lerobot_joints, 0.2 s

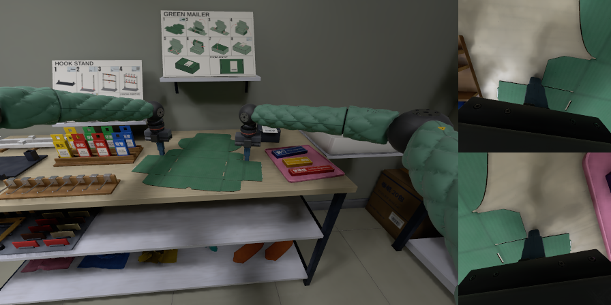R joints 98 34 -101 86 96 -83 63, 888 -150 12, 0 0 -100, -20 -98 0, 0. L joints 109 30 -124 72 113 -73 22, 969 254 12, 1 0 -100, -20 -98 0, 0. Torso joints 452. Base. Head -5 29. Camera 155 -7 457, 87 -7 -49, -8 -100 0
{"right_j1.pos": 97.8, "right_j2.pos": 34.0, "right_j3.pos": -100.9, "right_j4.pos": 86.3, "right_j5.pos": 96.2, "right_j6.pos": -83.3, "right_j7.pos": 62.9, "right_grip.pos": 0, "left_j1.pos": 109.0, "left_j2.pos": 30.4, "left_j3.pos": -123.8, "left_j4.pos": 71.9, "left_j5.pos": 113.1, "left_j6.pos": -72.6, "left_j7.pos": 21.7, "left_grip.pos": 0, "t1.pos": 452.0, "forward.pos": 0.0, "left.pos": 0.0, "turn_left.pos": 0.0, "pan.pos": -4.7, "tilt.pos": 28.6}

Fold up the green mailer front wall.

{"right_j1.pos": 97.7, "right_j2.pos": 34.5, "right_j3.pos": -100.8, "right_j4.pos": 86.9, "right_j5.pos": 96.1, "right_j6.pos": -83.4, "right_j7.pos": 58.5, "right_grip.pos": 0, "left_j1.pos": 110.3, "left_j2.pos": 33.4, "left_j3.pos": -123.9, "left_j4.pos": 78.3, "left_j5.pos": 111.6, "left_j6.pos": -72.3, "left_j7.pos": 29.5, "left_grip.pos": 0, "t1.pos": 451.1, "forward.pos": 0.0, "left.pos": 0.0, "turn_left.pos": 0.0, "pan.pos": -4.7, "tilt.pos": 28.6}
